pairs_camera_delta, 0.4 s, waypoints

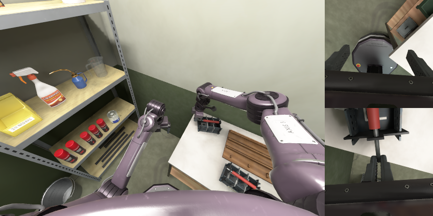R 249 84 819, 0 66 75, -16 74 -65, 6. L -27 139 633, 0 66 76, 100 -5 4, 110. Base. Camera 1452, 0 -65 -76

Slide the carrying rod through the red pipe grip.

R: position x=+26 y=+3 z=-3 rotation rx=-0.1 ry=+0.1 rz=-0.1 grip=-6 | L: position x=+0 y=+0 z=+0 | base forward=+0 left=+0 turn_left=+0.0
